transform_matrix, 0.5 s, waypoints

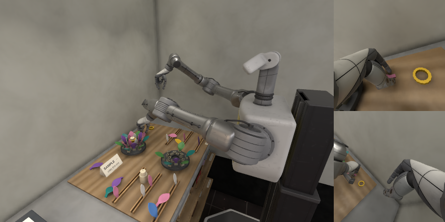R 724 -341 329, -1 -1 -100, 96 28 -1, 10, tips 16 32 134, 17 68 135, 7 48 80, -11 44 71. L 782 -152 30, 10 -13 -99, -94 -34 -5, 9, tips 16 -32 134, 16 -69 135, 7 -47 81, -11 -43 71. Base. Camera 101 726 641, 44 -81 -38, -88 -47 -3
right matrix: -0.278 0.961 -0.010 0.724 0.961 0.278 -0.010 -0.341 -0.007 -0.013 -1.000 0.329; gripper: 0.010; thumb: 0.016 0.032 0.134; index: 0.017 0.068 0.135; middle: 0.007 0.048 0.080; ring: -0.011 0.044 0.071
left matrix: 0.330 -0.939 0.097 0.782 -0.931 -0.341 -0.130 -0.152 0.155 -0.048 -0.987 0.030; gripper: 0.009; thumb: 0.016 -0.032 0.134; index: 0.016 -0.069 0.135; middle: 0.007 -0.047 0.081; ring: -0.011 -0.043 0.071
base: 0.000 0.000 0.000

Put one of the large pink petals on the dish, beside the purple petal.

right matrix: -0.270 0.963 -0.011 0.723 0.963 0.269 -0.009 -0.341 -0.006 -0.013 -1.000 0.329; index: 0.016 0.069 0.135; middle: 0.007 0.047 0.080
left matrix: 0.330 -0.939 0.100 0.782 -0.931 -0.341 -0.130 -0.152 0.157 -0.050 -0.986 0.027; middle: 0.007 -0.047 0.080
